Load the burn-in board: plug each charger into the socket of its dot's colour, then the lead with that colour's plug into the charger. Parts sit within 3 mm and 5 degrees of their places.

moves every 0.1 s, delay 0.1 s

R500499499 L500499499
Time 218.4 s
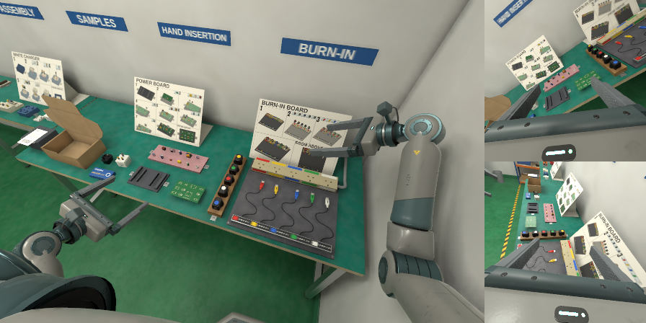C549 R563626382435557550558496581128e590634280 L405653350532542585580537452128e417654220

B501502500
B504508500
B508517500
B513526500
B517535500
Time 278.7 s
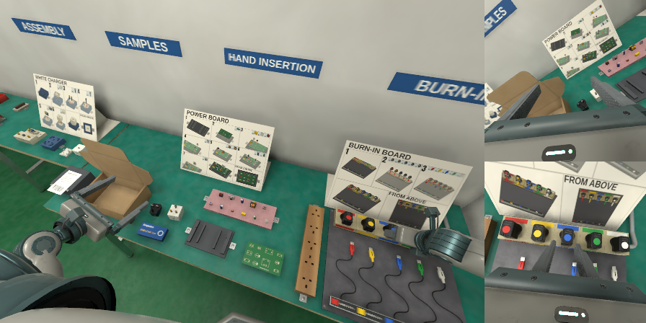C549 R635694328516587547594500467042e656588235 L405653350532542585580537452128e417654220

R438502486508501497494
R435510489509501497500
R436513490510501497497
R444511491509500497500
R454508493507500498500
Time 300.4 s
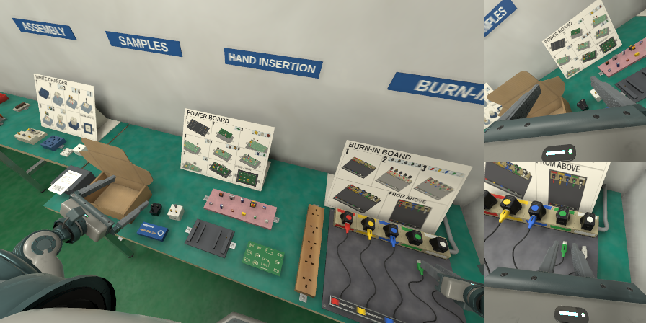C548 R656698304516576563597501474033e660582209 L405653350532542585580537452128e417654221

hold
R499509502
R499519505
R500528507
R501529507
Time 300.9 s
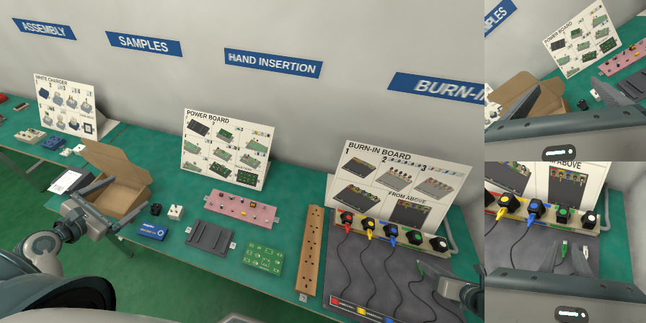C548 R656702305517575563597500474033e659584211 L405653350532542585580537452128e417654221

R500521505
hold
hold
hold
hold
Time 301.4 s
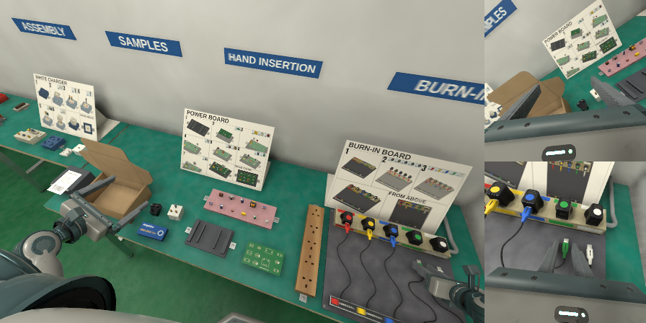C548 R657709307517575563597500474033e657591214 L405653350532542585580537452128e417654220

hold
R499499499500500500467
hold
R499498499
hold
R499493501
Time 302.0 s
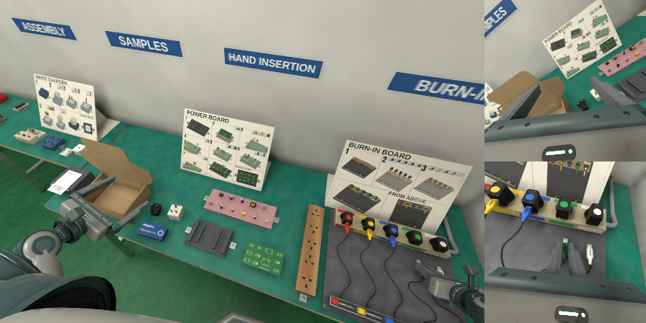C548 R657709307517576563597500474015e657591214 L405653350532542585580537452128e417654220

R498483503
R495474510500503500500
R490470518499505500500
R489474525499506500500
R493482527499505500500
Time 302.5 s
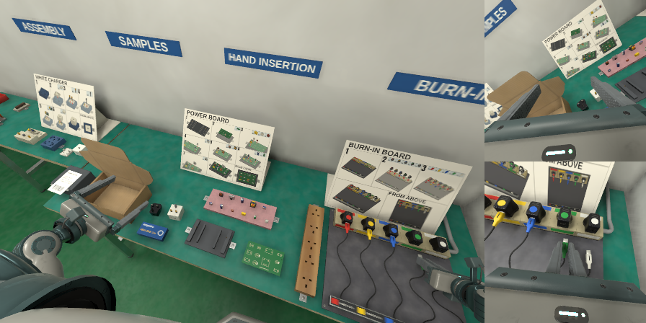C548 R655702311519576563596500471015e658587214 L405653350532542585580537452128e417654221

R497490523
R499495514500502500500
hold
R499498501
hold
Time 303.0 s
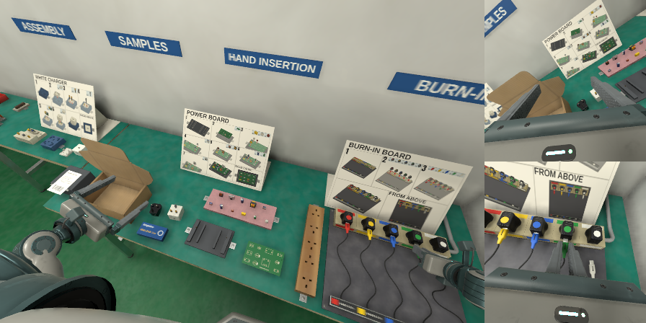C549 R654698318521576561595500467015e658587219 L405653350532542585580537452128e417654220

hold
R500498501
R501499502
R501498504500501500500
R501498506500502500500
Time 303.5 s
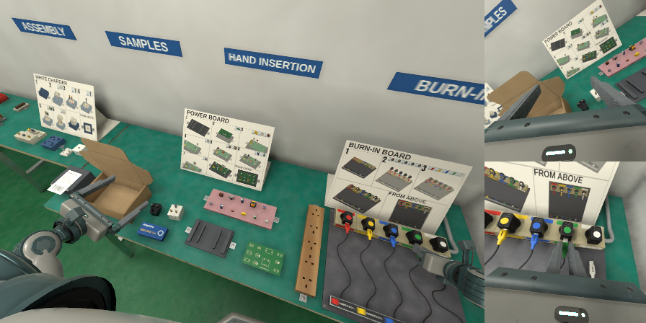C549 R655698318521576561595500467015e658587220 L405653350532542585580537452128e417654220

R502497507
R502496509500502500500
R503495511
R504494513
R505494515
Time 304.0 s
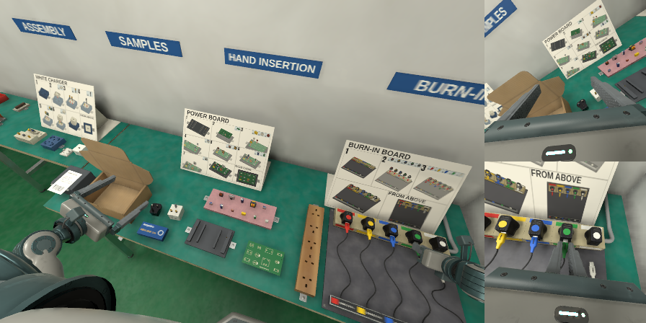C548 R655698320522577559594500465015e659587223 L405653351532542585580537452128e417654221

R505494515
hold
R503496509
R501498503
R498501496
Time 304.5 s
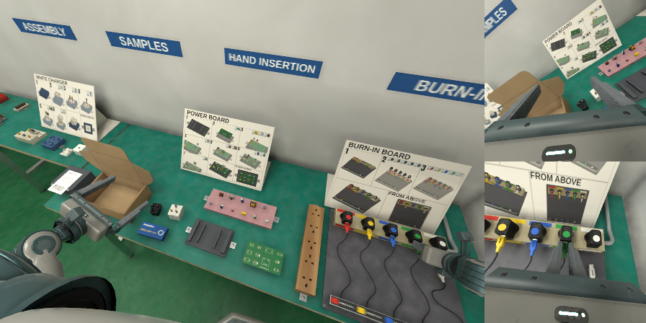C548 R656698322522578559594500465015e659586224 L405653351532542585580537452128e417654221

R498502495
R498502495
hold
hold
hold
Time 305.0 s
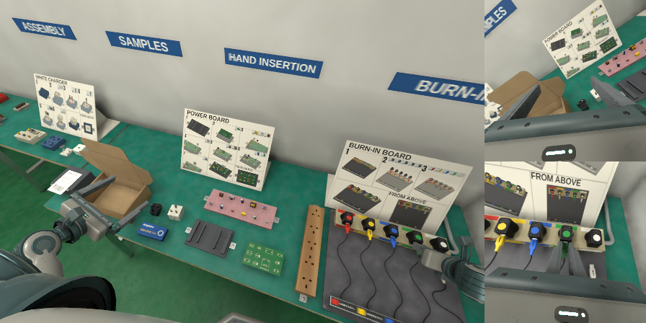C549 R655698320523576561594500465015e658587221 L405653350532542585580537452128e417654220

hold
R498500498499500500518
hold
R499499498
R499496499500500500500
R498488493
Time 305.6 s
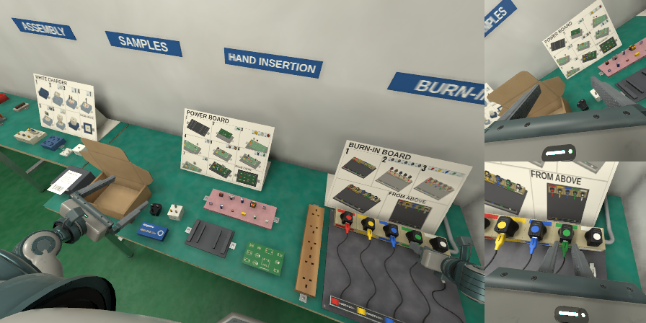C549 R655698320523576560594500465033e658587222 L405653350532542585580537452128e417654220

R497481484
R507481471501497500500
R518489461501494500500
R533501456502492499500
R539510457502491499500
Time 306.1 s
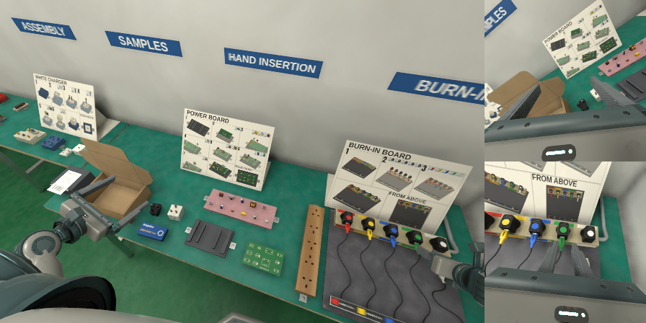C549 R657694313521576561594500467033e660582214 L405653350532542585580537452128e417654220

R537513463501491500500
R530512470501493500500
R519507480
hold
hold
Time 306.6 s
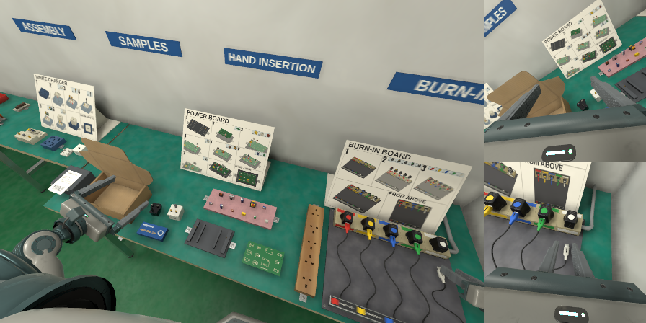C548 R670698300515575565597501477033e659580205 L405653350532542585580537452128e416654221

hold
R499499500
hold
R499505501500499500500
R500514503
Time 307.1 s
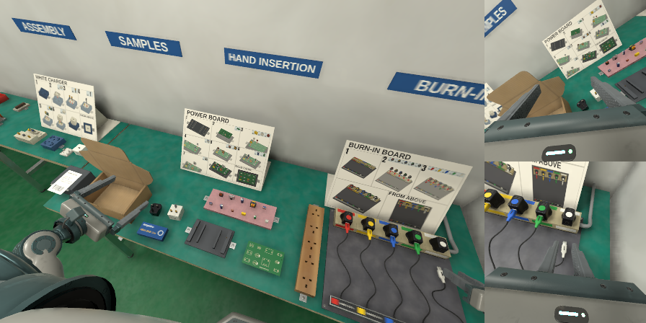C548 R671698299515574565597500477033e659580204 L405653350532542585580537452128e417654221

R500524506500499499500
R500530507500499499500
R501525506
R500516502
hold
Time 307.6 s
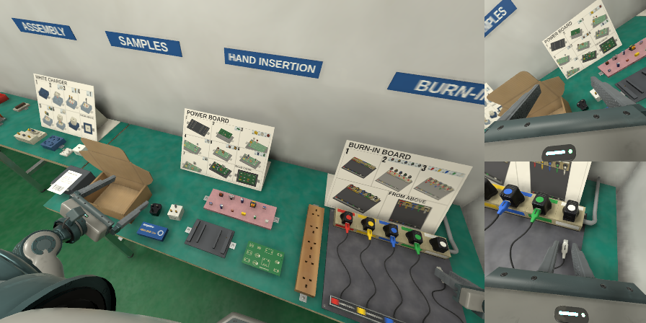C548 R672708301514574565598500479033e657589206 L405653350532542585580537452128e417654221

hold
hold
R499499500
hold
hold
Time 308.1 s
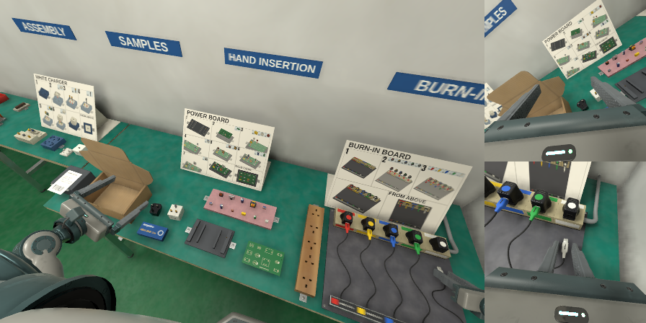C548 R672709301514574565598500479033e656591207 L405653350532542585580537452128e417654221

hold
R499498500
hold
hold
hold
R499499500500500500467
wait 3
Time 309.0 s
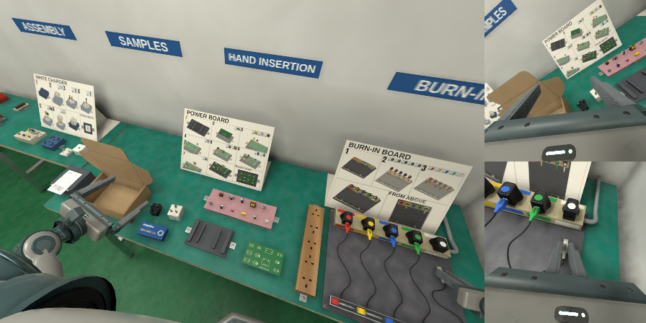C548 R672709301514574565598500479015e656591207 L405653350532542585580537452128e417654221

R499497499
R499488501500501500500
R499478505500502500500
R499471513500506500500
R499471520499510501500
R500478524499510501500
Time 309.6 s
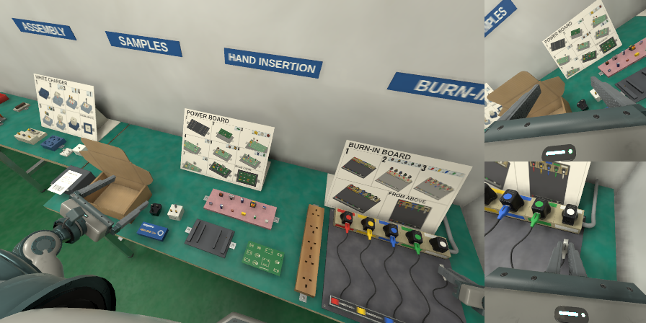C548 R672704303516574565597500477015e658586208 L405653350532542585580537452128e417654221

R503485524498507501500
R503492517499504500500
hold
hold
hold
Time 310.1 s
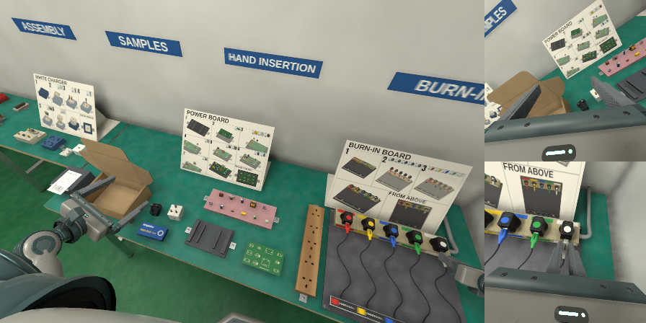C549 R673698311521576562595500467015e660582215 L405653350532542585580537452128e417654220

hold
hold
R499499502
R500500503
R500499505500499500500
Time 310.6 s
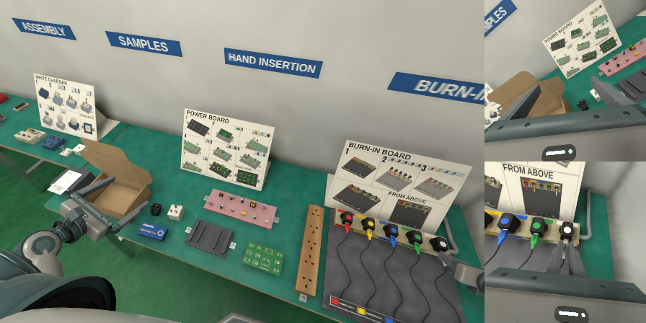C548 R673698312521575562594500467015e660582215 L405653350532542585580537452128e417654220

R501498506
R502497508500498500500
R502496509500498500500
R503495511
R504494513
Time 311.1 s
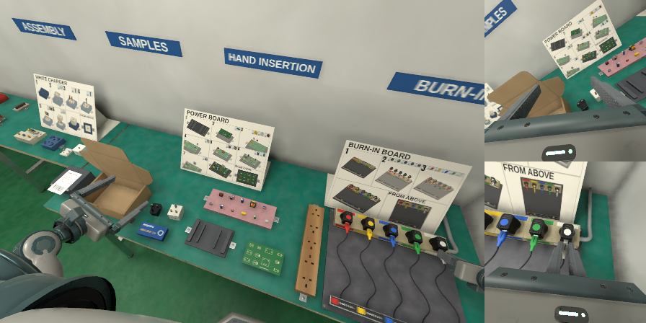C548 R674699314520576562595500469015e660582218 L405653350532542585580537452128e417654221

R504494515
R504494516
R504494515
R502495510
R500498503
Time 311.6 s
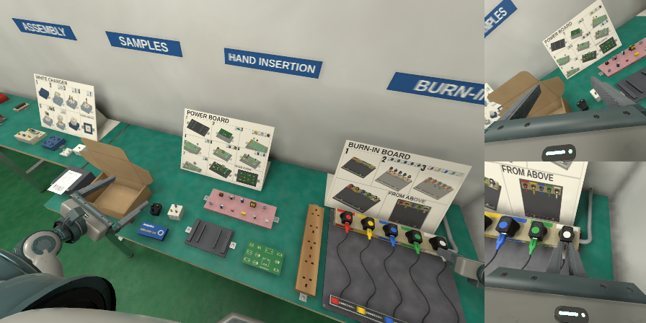C548 R675698316519577561595500470015e660581221 L405653351532542585580537452128e417654221

R497501496
R497502495
hold
hold
hold
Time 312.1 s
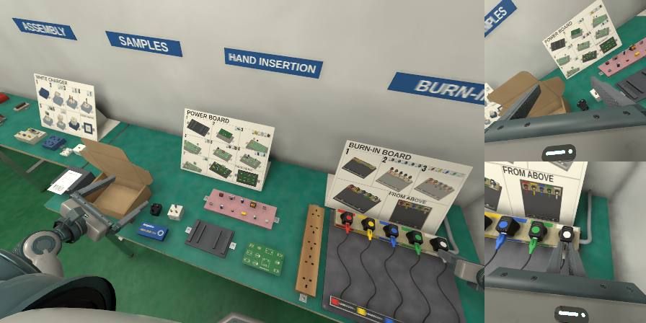C549 R675698315520575563595500469015e660583217 L405653350532542585580537452128e417654220

hold
R497500498500499500518
R498500499
R499498500500500500500
R499496499
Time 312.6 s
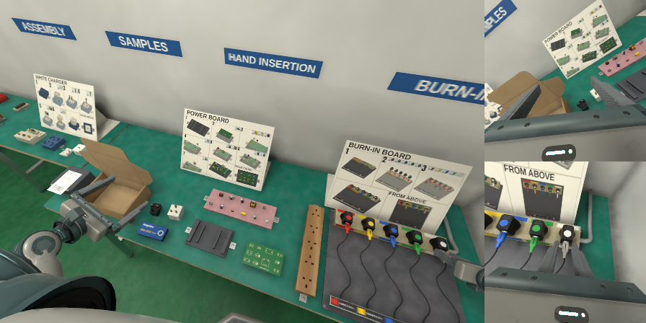C548 R674699314520575563595500470033e659583217 L405653350532542585580537452128e417654220

R497489493
R494479486500500500514
R492465477
R489454471500500500522
R488447468
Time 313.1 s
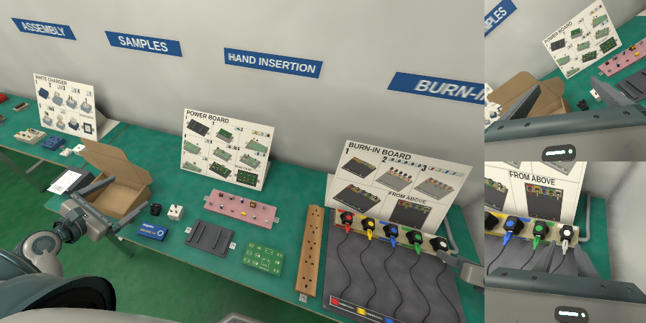C549 R673692310520575563595500469062e660578213 L405653350532542585580537452128e416654220

R488445468500500500511
R489452472
R491461478
R493476487
R496487494
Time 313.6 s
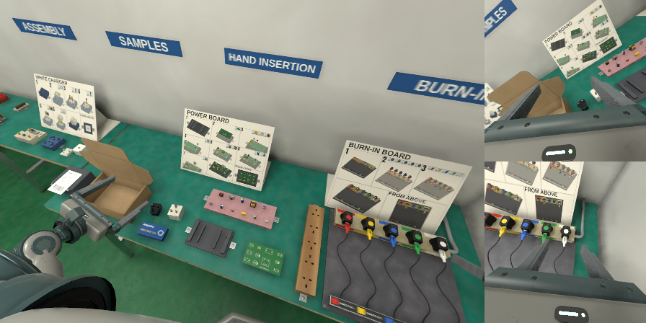C548 R669673299520575562595500469080e661563198 L405653350532542585580537452128e417654221

hold
hold
R499498499
hold
R499498499
hold
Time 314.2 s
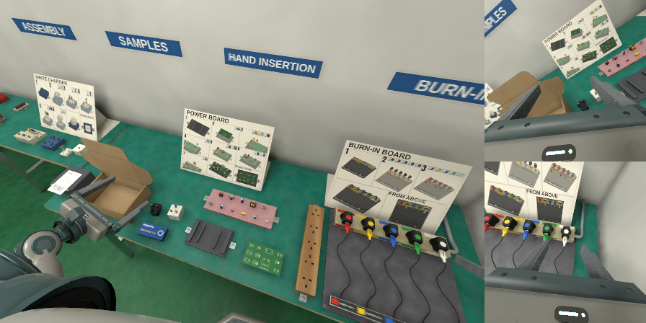C548 R668671298520575563595500469080e661561196 L405653350532542585580537452128e417654221

hold
hold
hold
hold
hold
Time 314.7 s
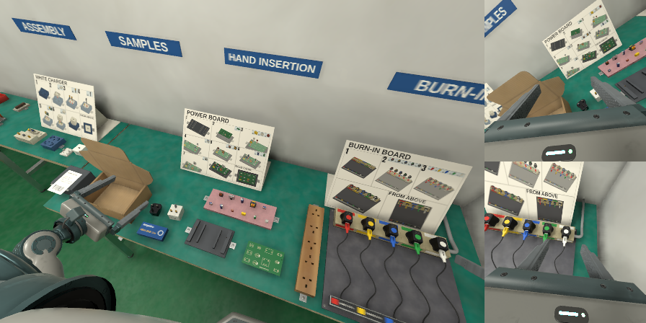C548 R668671298520575563595500469080e661561196 L405653350532542585580537452128e417654221

hold
hold
hold
hold
hold
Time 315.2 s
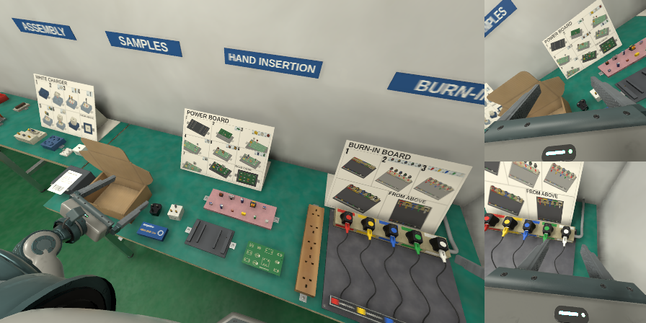C548 R668671298520575563595500469080e661561196 L405653350532542585580537452128e417654221

done
